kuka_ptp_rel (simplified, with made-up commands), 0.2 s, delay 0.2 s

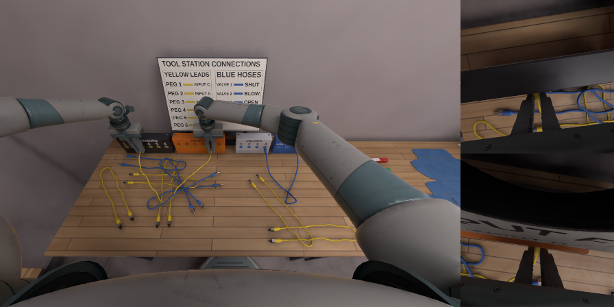R joints 74 -1 -91 64 76 -82 66, 648 99 60, 0 0 -100, 0 -100 0, 12. L joints 91 51 -122 79 97 -60 26, 648 463 61, 1 0 -100, 0 -100 0, 12. Torso joints 833. Base. Head 0 52. Camera 133 4 701, 61 0 -79, 0 -100 0

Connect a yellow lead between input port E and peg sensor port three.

R: PTP_REL {A1 -0.08, A2 -0.08, A3 0.08, A4 -0.28, A5 0.07, A6 0.01, A7 0.17}
R: GRIP(30.3)
L: PTP_REL {A1 -0.12, A2 -0.03, A3 0.03, A4 -0.17, A5 0.10, A6 0.02, A7 -0.13}
L: GRIP(30.3)
